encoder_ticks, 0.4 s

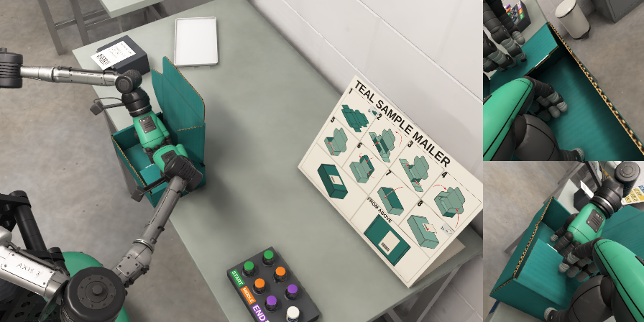R joints 60 52 -73 96 107 -49 -66, 467 -104 908, 13 16 -98, 1 99 16, 52, tips 15 13 124, 21 79 125, 4 81 125, -12 81 122, -28 83 109. L joints 44 26 -53 81 75 -68 -55, 466 26 837, 0 0 -100, -1 100 0, 53, tips 17 -11 124, 20 -80 125, 4 -78 125, -12 -81 122, -27 -83 109. Torso joints 317. Base. Camera 244 -849 1947, 30 53 -79, 86 -51 -1
2735,2645,1213,3141,3267,1488,1303,52,15,13,124,21,79,125,4,81,125,-12,81,122,-28,83,109,2546,2339,1447,2975,2903,1272,1424,53,17,-11,124,20,-80,125,4,-78,125,-12,-81,122,-27,-83,109,317,0,0,2048

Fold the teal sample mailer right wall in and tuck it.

2646,2658,1262,3111,3403,1551,1106,52,16,13,124,20,80,125,4,81,125,-12,81,121,-27,83,109,2540,2333,1437,2952,2896,1277,1411,49,16,-16,124,21,-81,126,4,-80,125,-12,-80,122,-27,-83,109,315,0,0,2048
